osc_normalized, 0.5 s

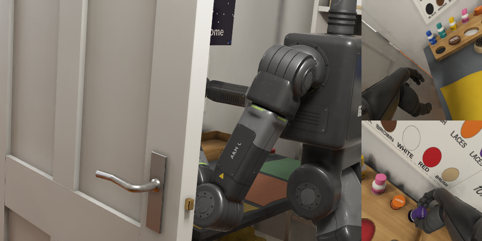R 661 -241 67, 3 0 -100, 100 -5 3, 26, tips 15 25 124, 24 64 125, 6 68 125, -11 43 56, -22 42 51. L 418 221 101, 0 0 -100, -100 -7 0, 57, tips 15 -11 124, 24 -83 125, 6 -83 126, -10 -40 66, -21 -39 60. Base. Camera -520 1343 537, 57 -80 -20, -80 -59 8

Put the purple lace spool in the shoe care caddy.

[-0.001, 0.015, -0.008, -0.010, 0.010, 0.000, 0.78, 0.000, 0.000, 0.000, 0.000, 0.000, 0.000, 0.000, 0.000, 0.000, 0.000, 0.000, 0.000, 0.000, 0.000, 0.000, 0.000, 0.000, 0.000, 0.000, 0.000, 0.000, -0.18, 0.000, 0.000, 0.000, 0.000, 0.000, 0.000, 0.000, 0.000, 0.000, 0.000, 0.000, 0.000, 0.000, 0.000, 0.000, 0.000, 0.000, 0.000]
